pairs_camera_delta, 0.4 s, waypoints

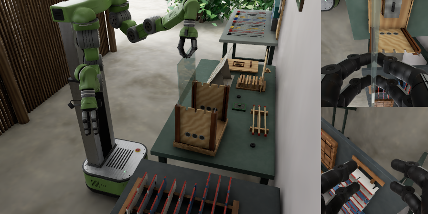R -297 106 1223, 12 99 -4, -11 5 99, 46, tips 18 -31 147, 18 31 147, -18 31 147, -18 -31 147. L 141 -274 1498, -5 96 27, 92 15 -37, 0, tips 19 6 146, 18 -8 146, -18 -8 146, -18 7 145. Base. Camera 1085, -4 -84 -54

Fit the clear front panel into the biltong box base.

R: position x=+0 y=+0 z=+0 rotation rx=+0.0 ry=-0.1 rz=+0.2 grip=-1 thumb thumb_x=+0 thumb_y=+0 thumb_z=+0 index index_x=+0 index_y=+0 index_z=+0 middle middle_x=+0 middle_y=+0 middle_z=+0 ring ring_x=+0 ring_y=+0 ring_z=+0 | L: position x=+0 y=+7 z=+4 rotation rx=-0.2 ry=+0.2 rz=+0.2 grip=+1 thumb thumb_x=+0 thumb_y=-29 thumb_z=-19 index index_x=+1 index_y=+43 index_z=-34 middle middle_x=+1 middle_y=+41 middle_z=-31 ring ring_x=+1 ring_y=-39 ring_z=-30 | base forward=+0 left=+0 turn_left=+0.0
